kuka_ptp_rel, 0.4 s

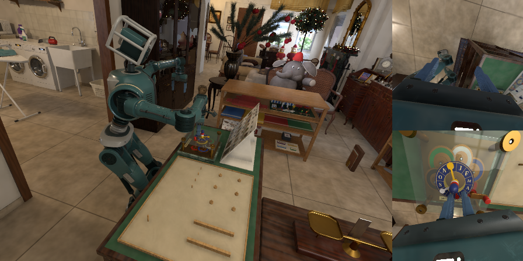R joints 89 32 -90 107 -92 89 77, 423 -91 124, 1 1 -100, -3 -100 -1, 18. L joints 142 88 -119 128 -74 107 110, 299 360 240, 0 0 -100, 92 -38 0, 86. Torso joints 364. Base. Camera 281 -1164 714, 10 88 -47, 99 -7 9

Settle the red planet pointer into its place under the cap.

R: PTP_REL {A1 0.01, A2 -0.13, A3 -0.03, A4 -0.25, A5 0.18, A6 0.15, A7 -0.37}
R: GRIP(0.0)
